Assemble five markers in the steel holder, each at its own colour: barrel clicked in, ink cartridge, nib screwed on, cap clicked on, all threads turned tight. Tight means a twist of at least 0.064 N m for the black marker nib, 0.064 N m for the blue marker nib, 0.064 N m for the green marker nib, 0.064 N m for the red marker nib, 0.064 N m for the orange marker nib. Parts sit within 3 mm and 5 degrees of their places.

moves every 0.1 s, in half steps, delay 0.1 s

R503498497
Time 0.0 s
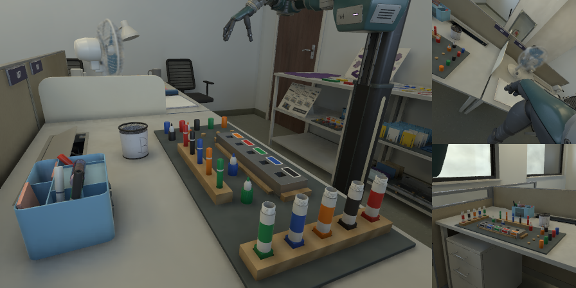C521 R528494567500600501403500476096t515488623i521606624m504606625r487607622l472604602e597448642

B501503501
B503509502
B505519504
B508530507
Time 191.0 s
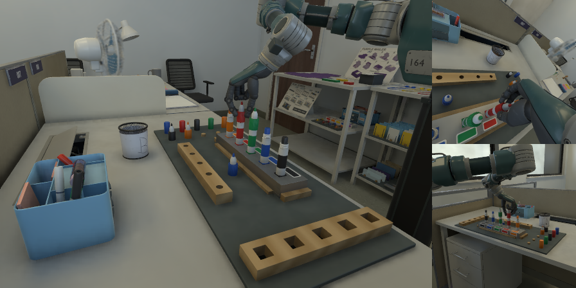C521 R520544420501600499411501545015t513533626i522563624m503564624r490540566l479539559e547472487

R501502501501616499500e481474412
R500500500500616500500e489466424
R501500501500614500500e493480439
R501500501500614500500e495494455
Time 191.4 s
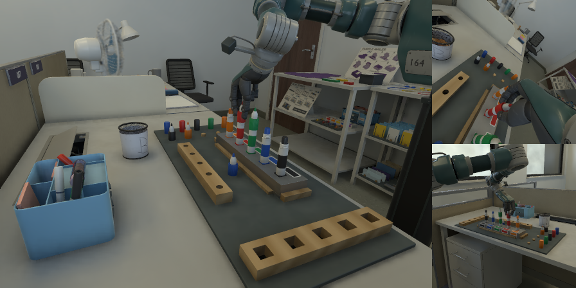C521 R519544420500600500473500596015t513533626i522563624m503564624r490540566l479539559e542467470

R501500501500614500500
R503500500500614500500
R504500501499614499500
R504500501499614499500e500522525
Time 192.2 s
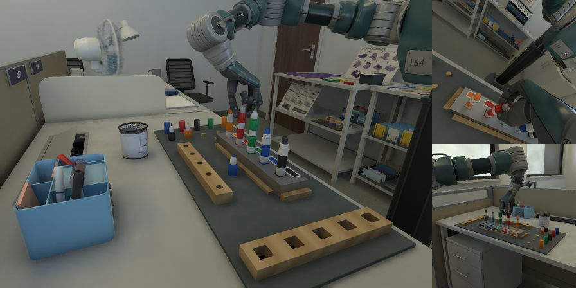C521 R519544421500600500598500520015t513533626i522563624m503564624r490540566l479539559e542472472

R504500501500614500500
R504500501499614501500
R504500501499612501500
R506500500499596499500
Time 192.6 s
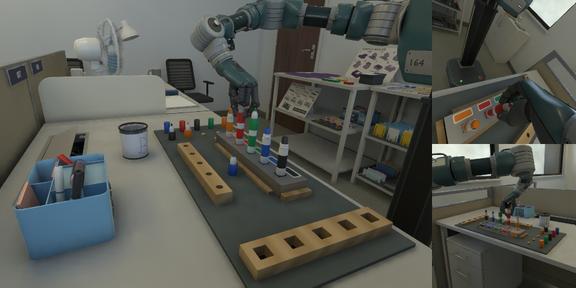C521 R520544421500600501581501442015t513533626i522563624m503564624r490540566l479539559e548474490

R504500499499574499500
R503500497499542501500
hold
R501500499500502500500
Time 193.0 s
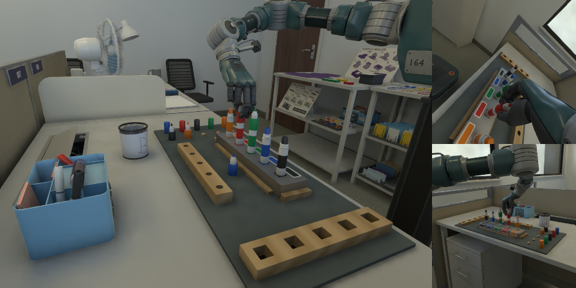C521 R520544421500600500539500408015t513533626i522563624m503564624r490540566l479539559e555473503

hold
Rt501512497i499495499m501494498
Rt500504499i500498499m500498499
Rt500499500i500501500m500501500
Rt500499500i500501500m500501500
R503500500500496500500t500498500i500502500m500502500
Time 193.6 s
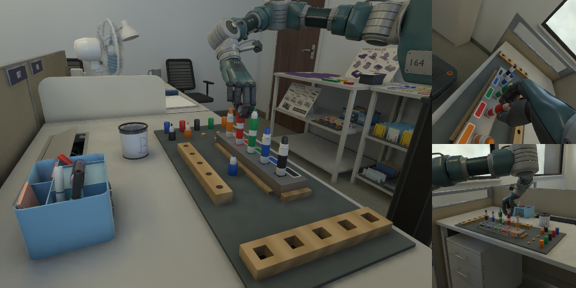C521 R520544421500600500538500408018t512532626i522564625m503566624r490540566l479539559e555473503

R503498500500472500500t500498500i500502500m500502500
R501498499500444500500t501494499i500506500m500506500e473502459
R501500496500416500500t502490499i501509501m502511501
R501500496501396501500t502492499i501507501m502508501
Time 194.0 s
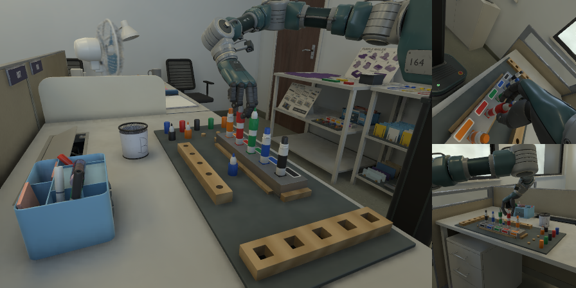C521 R520544422500600500561500421026t513528625i522568625m503570624r490540566l479539559e552474499

R503500497501386501500t501496499i501502500m503503501
R503498497500386500500i501498500m502498501e464498404
R503498497501386499500t501501500m501496501
R501498496503386500500i500498500m500496500
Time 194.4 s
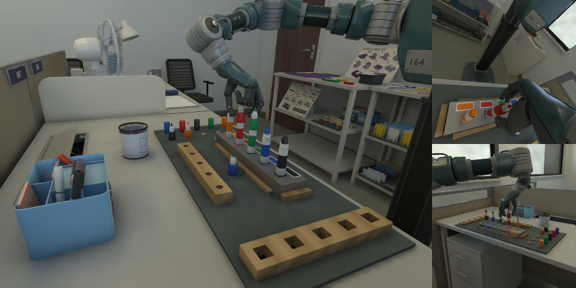C521 R520544421500600499599500489036t514522624i524572625m506575625r490540566l479539559e544474481

R501498496501386501500m500496500
R503498497501386501500e492484443
R503498497503384503500m500499500
R503496497503384503500
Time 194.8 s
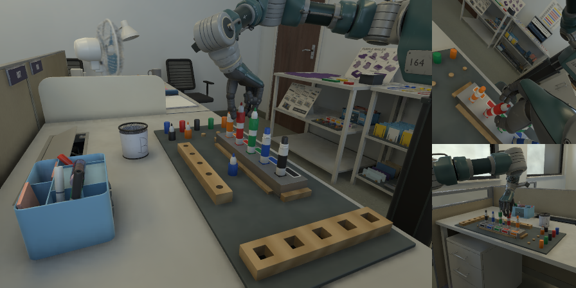C521 R519544421501600500575500566033t515523625i524571625m506571626r490540566l479539559e541472467

R503498497501386501500
R503498497503386500500
R504500499503386500500e507474516
R503498497500388500500
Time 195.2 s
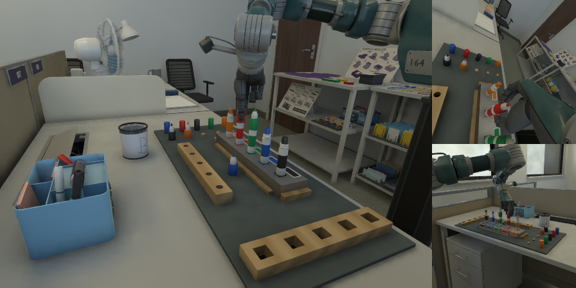C521 R520544420500600500502500600033t515523625i524571625m506571625r490540566l479539559e542468465

R504498499500388500500
R504500499500386500500e518480561
R504500499501386501500
R504498499500386500500e531502594
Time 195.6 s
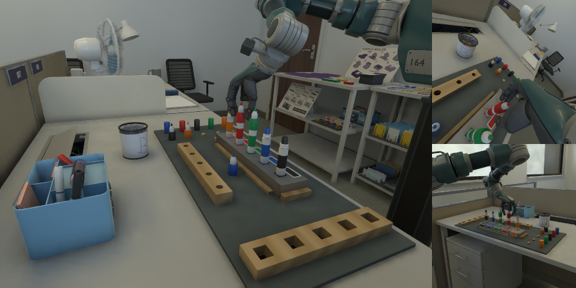C521 R520544420500600500428500570033t515523625i524571625m506571625r490540566l479539559e545463475

R506498500501386499500e538526609
R506498503500388500500e549540620
R503498503500390500500e556546616
R503500503500392500500
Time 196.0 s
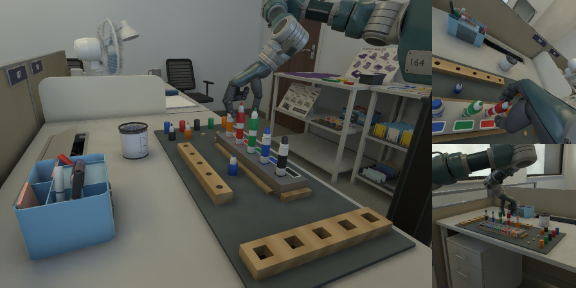C521 R521544420501600500400501495033t515523625i524571625m506571625r490540566l479539559e552466495

R501500501499406501500e550534574
R500498500499424501500
R499498501499456501500
hold
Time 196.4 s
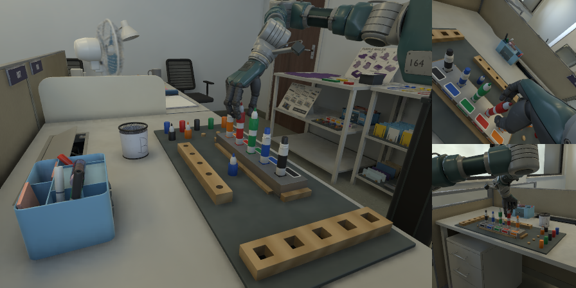C521 R521544420500600501422500437033t515523625i524571625m506571625r490540566l479539559e561472511

R501500499499498499500
hold
R503498500500500500500
R503498500t501506500i498496501m498494500
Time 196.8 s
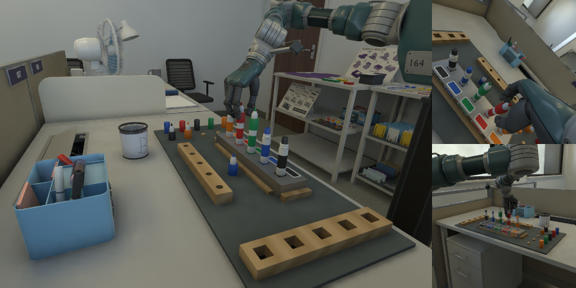C521 R521544420500600500424500435033t515523625i524571625m506571625r490540566l479539559e562472512

Rt501512500i499494500m498493499
Rt501512500i499491498m498491497
Rt501512499i499491498m499491497
Rt501515497i499491497m500491496
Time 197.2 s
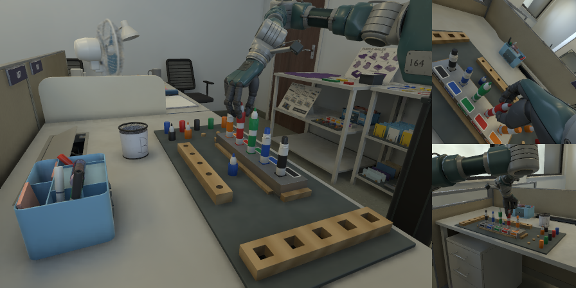C521 R521544420500600500424500435017t516532625i522564625m504565624r490540566l479539559e563472512

Rt501518495i499491497m500491496
Rt500518495i499491497m501492496
Rt499518495
Rt498518495
hold
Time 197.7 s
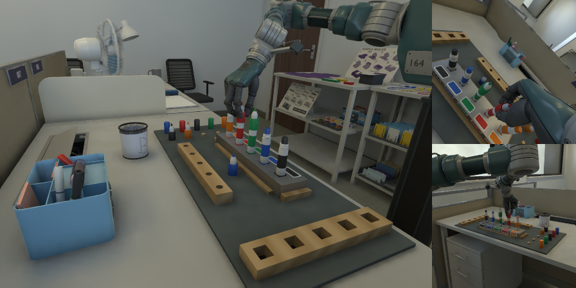C521 R521544420500600500424500435014t516533626i522562624m503564624r490540566l479539559e563472512

hold
R501500499500526500500
R501500499500556500500
R501500496500584500500
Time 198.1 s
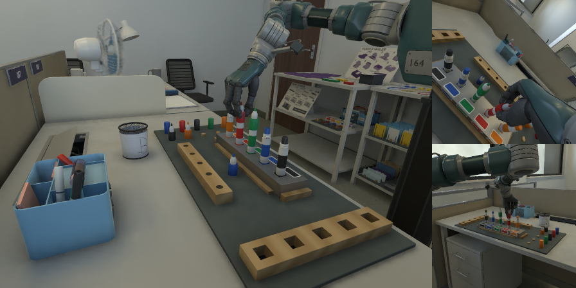C521 R521544420501600500416500445015t514533626i522562624m503565624r490540566l479539559e562472511

R500502494501600501500
R500502494501610501500
R500500497499612501500
R500500497500612500500e452496404
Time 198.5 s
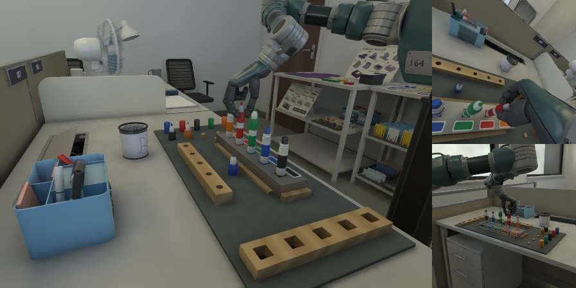C521 R520544420500600500401500514015t513533626i522561624m503565624r490540566l479539559e552471498

R500500500500612500500
R501500499503612500500e468502411
R503502500501612499500e479478414
R501500501500610500500e488468422
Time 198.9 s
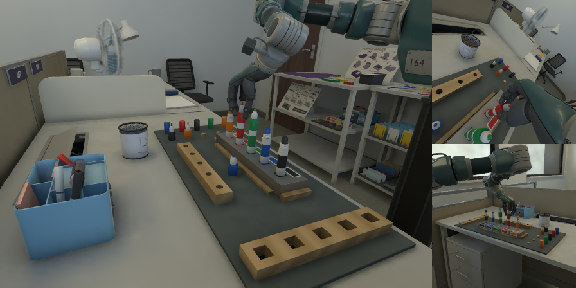C521 R520544420501600500441500581015t513533626i522561624m503565624r490540566l479539559e544471479

R500500503501610501500e492478435
R501500501500612500500
R503500503500612500500e493516473
R504500504500610500500
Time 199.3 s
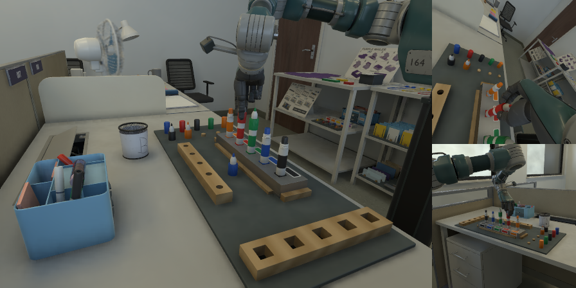C521 R519544420500600500517500598015t513533626i522561624m503565624r490540566l479539559e542467466

R504500501500610500500
R504500501500610500500
R504500501500610500500
R506500503499610501500
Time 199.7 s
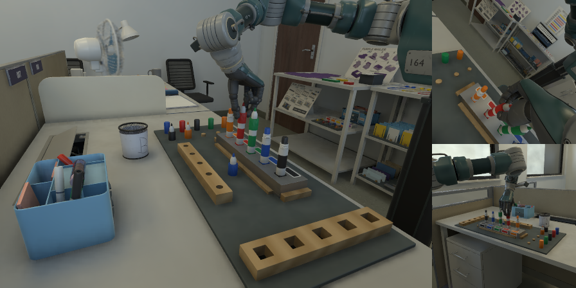C521 R519544421500600501583499556015t513533626i522561624m503565624r490540566l479539559e541472466

R506500503499612501500e511506559
R506500500499612499500e518510572
R506500500499606499500
R506500500500588500500
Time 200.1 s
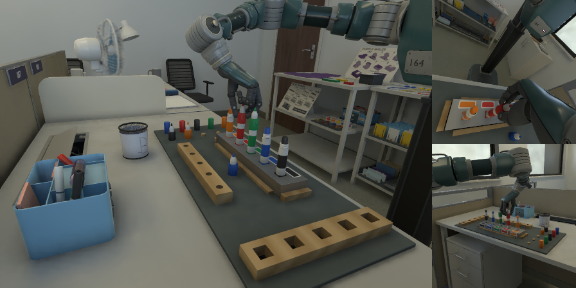C521 R520544422500600500598500480014t510533625i522560624m503566624r490540566l479539559e544474479

R504500499500568500500
R503500497500558500500
R503500497500556500500
R504500499499556501500
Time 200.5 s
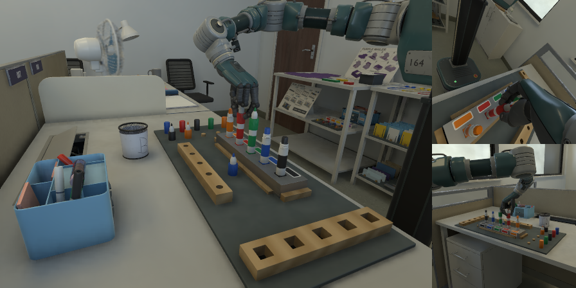C521 R520544422500600501576500436013t505534625i522558623m504566624r490540566l479539559e548475492

R504500499499552501500t510517496
R501498499500534500500t512517496i499497499
hold
Ri500499500m500490497
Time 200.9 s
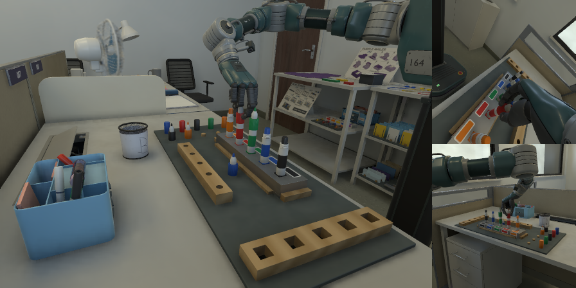C521 R521544422500600500554500416012t506534625i521556623m504567624r490540566l479539559e553475500

Rt508517496
Rt506513497i499500500m500492497
Rt502504499i499500500m500497499
Rt500499500m500500499
Rt500499500i500501500m500501500
Rt500498500i500502500m500502500
Rt501498500i500503500m500502500
Rt502494499i500508501m500506500
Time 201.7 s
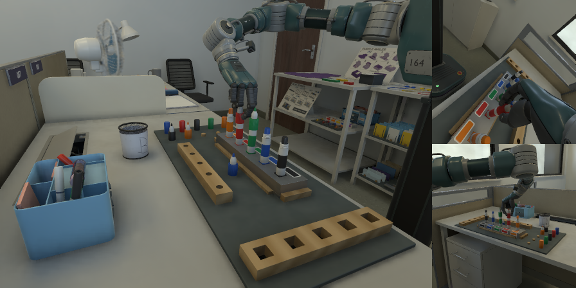C521 R521544422501600500554500416016t506531625i521557623m504569625r490540566l479539559e553475500

Rt505487499i501518501m501511500
Rt506489500i502522502m502509501
Rt506494500i502513501m502504500
R504496499t504499500i502502501m502499500
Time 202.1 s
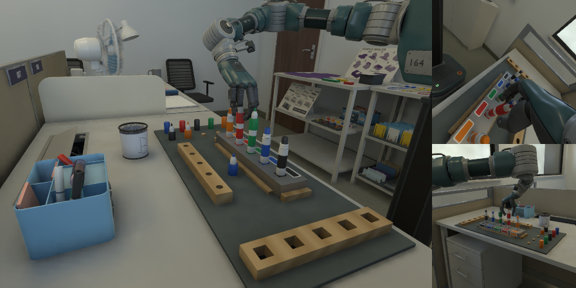C521 R520544421500600500554500416040t510521624i522574624m505578625r490540566l479539559e553475500

R503482500i501495500m501497500
R501462501500496500500i500495500m500496500
R496436507500480500500m500496500
R486424511500460500500
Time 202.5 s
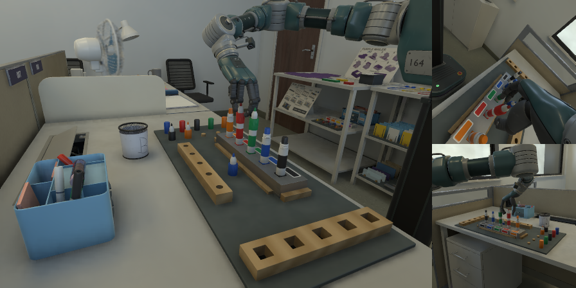C521 R520541422500600500555500416041t514520624i524575625m506576625r490540566l479539559e553474500

R476446518500436500500t501501500
R467482524500416500500
R463510528500406500500e459504414
R462524529503404500500e464506409
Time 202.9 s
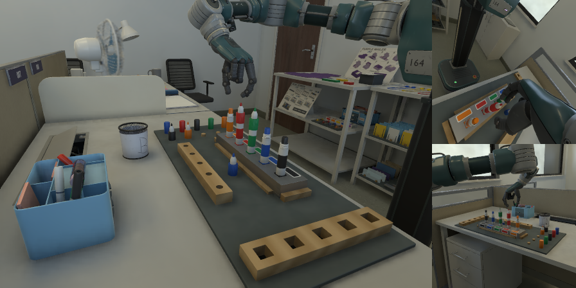C521 R515530426500600500584500446038t515520624i523574625m506574625r490540566l479539559e549472491

R463528531503402500500e471508414
R463528531503402500500
R463528531501404501500
R463528531501404501500e490494448
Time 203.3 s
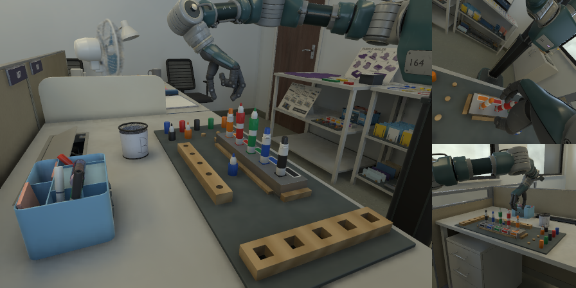C521 R506535432500600500599500512038t515520624i523574625m506574625r490540566l479539559e543473474

R463528531501404501500e495486460
R460526531503404503500
R460528531503402503500
R459526532501402501500
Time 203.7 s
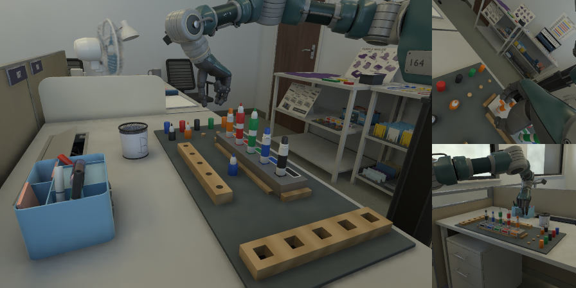C521 R498541439500600499570500572038t515520624i523574625m506574625r490540566l479539559e541471468

R460528534501402501500
R462528532501404501500
R462528532501404501500
R460526531501406501500e515508561
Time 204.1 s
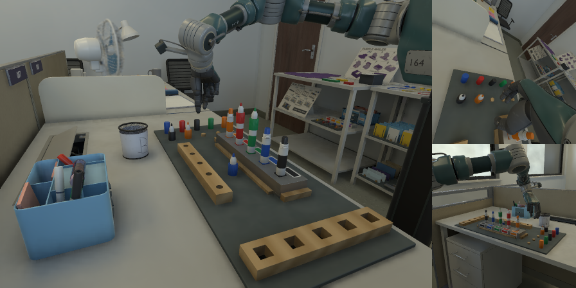C521 R489547445501600499507500600038t515520624i523574625m506574625r490540566l479539559e543470473

R466524528501412501500e518524569
R472524522501424501500e518530564
R482522515500448503500
R490520507500472503500
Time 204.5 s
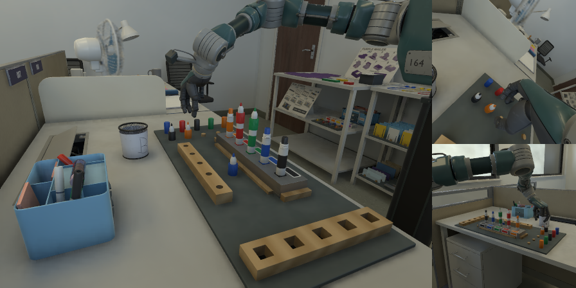C521 R482552451501600500448500585038t515520624i523574625m506574625r490540566l479539559e546473486

R499516501
R501510499500496500500
hold
hold
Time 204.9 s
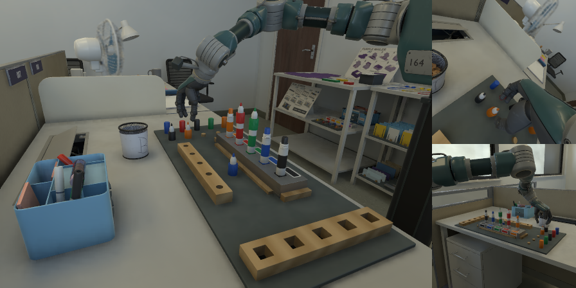C521 R480556452500600501437500578038t515520624i523574625m506574625r490540566l479539559e547474489

hold
R503498500
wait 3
R503496500
hold
hold
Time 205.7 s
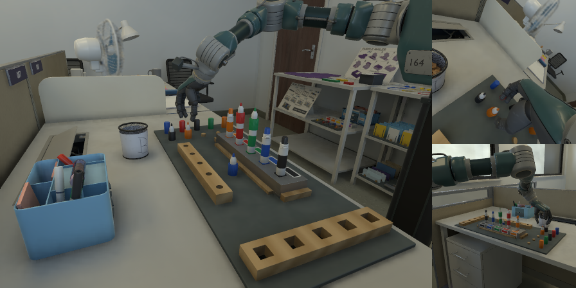C521 R480556452500600500437500578038t515520624i523574625m506574625r490540566l479539559e547474489

hold
R503508500499500501500
R503516500
R503528500
R501534499
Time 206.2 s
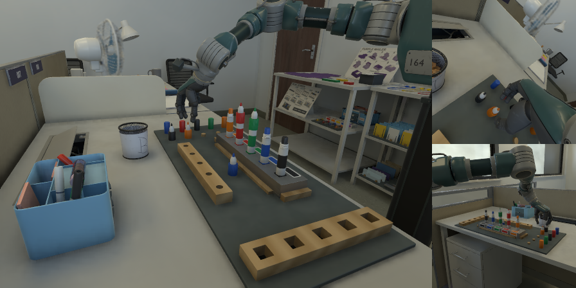C521 R480557452500600500437500578038t515520624i523574625m506574625r490540566l479539559e547475489

R501538499
R503536500
R504530499
R504522499
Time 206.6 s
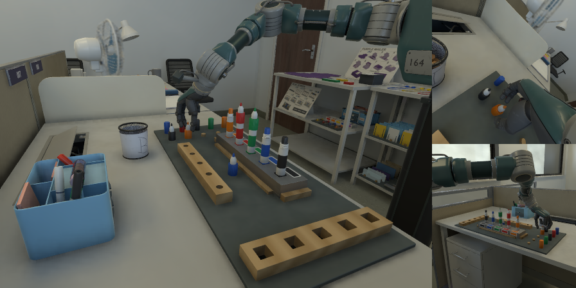C521 R480565453500600500437500578038t515520624i523574625m506574625r490540566l479539559e546479488

R501510499
hold
hold
hold
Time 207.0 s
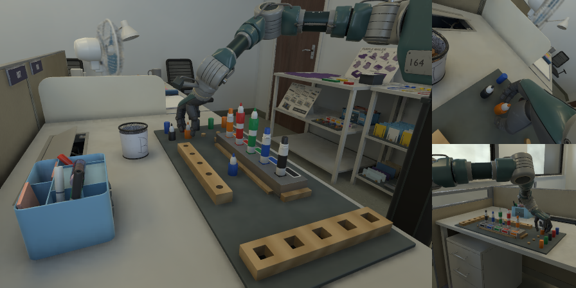C521 R480568452500600500437500578038t515520624i523574625m506574625r490540566l479539559e546480487

Rt501509500i498497500m498496501
Rt500510500i499493499m498493498
Rt500510500m498492498
Rt501510499i500493499m499492497
Rt502510499i500494499m500493498
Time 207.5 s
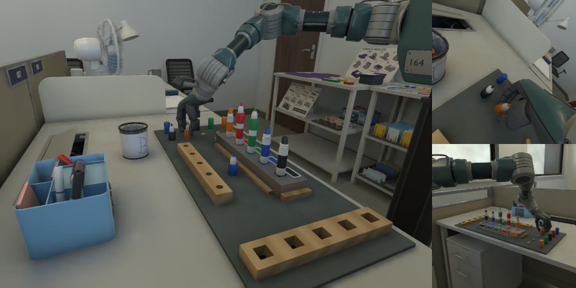C521 R480568452500600500437500578021t515531624i522567624m504566623r490540566l479539559e546480487

Rt501511499i500494499m500493498
Rt500513498i499494499m500493497
Rt500515496m500493497
Rt499516496
